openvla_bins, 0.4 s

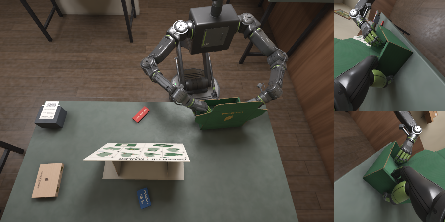R 201 24 1059, 17 69 70, 98 -18 -7, 36, tips 15 24 124, 21 75 125, 4 75 125, -12 72 122, -28 75 109. L 445 32 1074, -11 78 62, 99 5 13, 6, tips 16 -44 123, 21 -65 125, 3 -64 126, -13 -68 121, -27 -67 109. Base. Camera 1763, 1 -46 -89

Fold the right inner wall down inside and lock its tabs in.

125 129 130 128 124 133 48 128 133 127 128 124 128 128 125 128 128 127 128 129 126 128 128 128 128 128 128 128 0 128 128 127 128 128 127 128 128 128 128 128 128 128 128 128 128 128 128
